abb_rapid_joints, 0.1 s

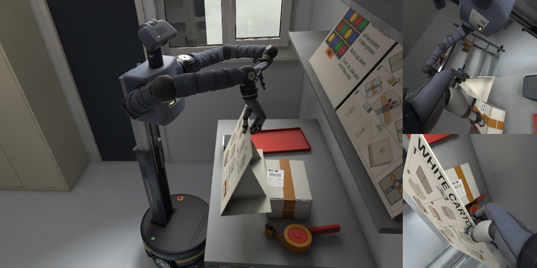R joints 126 25 -118 83 106 -83 8, 560 -181 422, -25 -55 -80, 73 43 -53, 0, tips 16 42 124, 21 55 125, 4 51 125, -11 49 120, -27 49 109. L joints 80 70 -70 91 149 -84 -103, 471 263 393, 21 -52 -83, 49 79 -37, 96, tips 15 12 123, 22 -105 124, 4 -106 125, -12 -107 122, -28 -103 103. Torso joints 842. Base. Camera 853 -1106 1095, -39 72 -57, 90 42 -8
T_ROB_R: MoveAbsJ [126.4,25.3,-118.2,83.3,106.2,-83.2,8.1], vmax, fine, tool0;
T_ROB_R: g_MoveTo 0.0;
T_ROB_R: Set_thumb [16.1,42.0,124.0];
T_ROB_R: Set_index [20.5,54.6,125.2];
T_ROB_R: Set_middle [3.8,51.3,124.7];
T_ROB_R: Set_ring [-11.4,48.5,120.1];
T_ROB_R: Set_little [-27.3,49.0,108.7];
T_ROB_L: MoveAbsJ [79.6,69.9,-69.5,91.1,148.8,-83.9,-103.1], vmax, fine, tool0;
T_ROB_L: g_MoveTo 96.0;
T_ROB_L: Set_thumb [15.2,12.1,123.1];
T_ROB_L: Set_index [21.5,-105.4,124.3];
T_ROB_L: Set_middle [4.0,-106.1,125.1];
T_ROB_L: Set_ring [-12.2,-106.9,122.0];
T_ROB_L: Set_little [-27.7,-103.0,103.0];
Set_torso [841.6];
Set_base [0.0,0.0,0.0];

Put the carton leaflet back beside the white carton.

T_ROB_R: MoveAbsJ [125.4,26.2,-118.1,83.4,107.1,-83.8,7.3], vmax, fine, tool0;
T_ROB_R: Set_thumb [16.6,82.0,99.0];
T_ROB_R: Set_index [19.2,29.6,112.2];
T_ROB_R: Set_middle [4.6,38.7,118.2];
T_ROB_R: Set_ring [-11.3,47.4,119.5];
T_ROB_R: Set_little [-26.5,48.8,108.1];
T_ROB_L: g_MoveTo 95.7;
T_ROB_L: Set_thumb [15.0,12.1,123.1];
T_ROB_L: Set_index [21.5,-105.5,124.7];
T_ROB_L: Set_ring [-12.2,-107.1,122.0];
T_ROB_L: Set_little [-28.1,-104.9,102.4];
